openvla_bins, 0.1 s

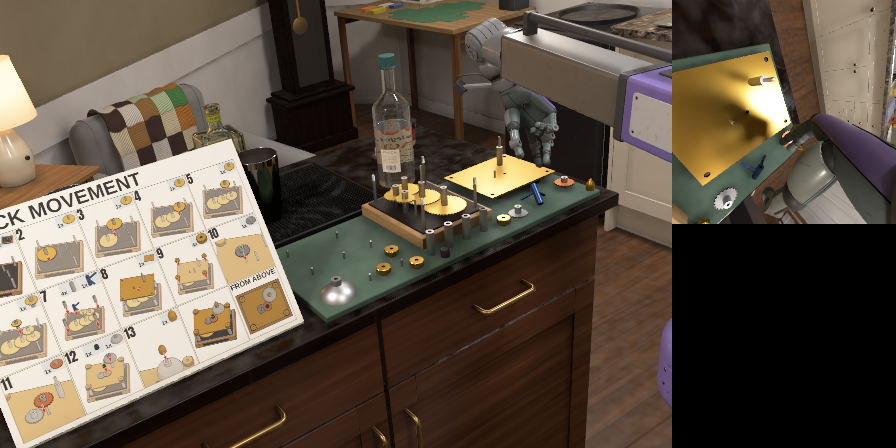R 370 -129 1295, 8 96 -28, 75 13 65, 61, tips 15 9 122, 24 86 123, 7 85 123, -8 31 78, -19 32 70. Base. Camera 599, -12 -89 -45

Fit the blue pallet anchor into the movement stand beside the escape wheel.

128 130 128 128 127 127 127 128 128 128 128 125 128 128 125 128 128 128 128 128 128 128 128 128 128
